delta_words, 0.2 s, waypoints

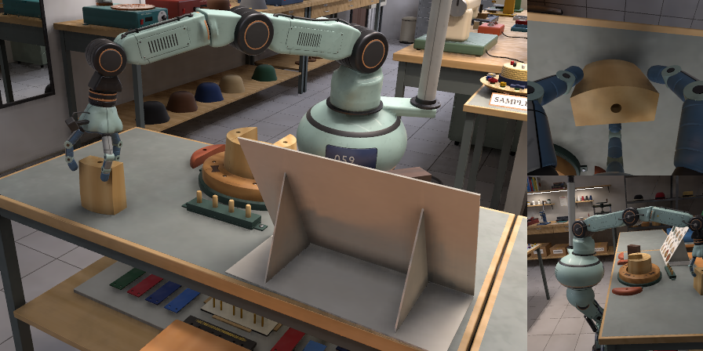R -369 486 1162, -15 99 -9, -56 -1 83, 83, tips 0 -49 146, 43 25 146, -43 25 147. Base. Camera 591, 1 39 92, 100 -2 0

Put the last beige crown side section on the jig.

R left 1 down 1 near 1 tipaway 0 close 4t500505500i495497500m505497499 B500500500
